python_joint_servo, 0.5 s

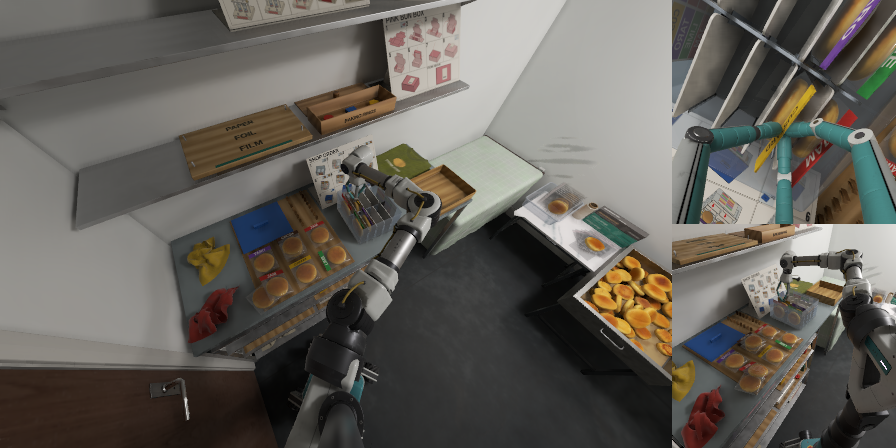R joints 66 113 -77 88 99 -75 -75, 212 -829 136, 6 -6 -100, 64 77 0, 3, tips 0 -9 199, 6 4 198, -6 4 198. Torso joints 391. Base. Head -68 56. Camera 15 -80 1053, 21 -51 -84, -93 -37 0
arm.servo_j([1.144, 1.979, -1.350, 1.540, 1.721, -1.302, -1.307])
arm.gripper.move(0.003)
arm.move_thumb(0.000, -0.009, 0.199)
arm.move_index(0.006, 0.004, 0.198)
arm.move_middle(-0.006, 0.004, 0.198)
torso.move(0.391)
base.move(0.000, 0.000, 0.000)
head.move(-1.190, 0.982)

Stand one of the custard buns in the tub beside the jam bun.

arm.servo_j([1.143, 1.977, -1.352, 1.539, 1.721, -1.299, -1.306])
arm.gripper.move(0.000)
arm.move_thumb(0.000, -0.008, 0.198)
arm.move_index(0.005, 0.003, 0.198)
arm.move_middle(-0.005, 0.003, 0.198)
head.move(-1.188, 0.982)
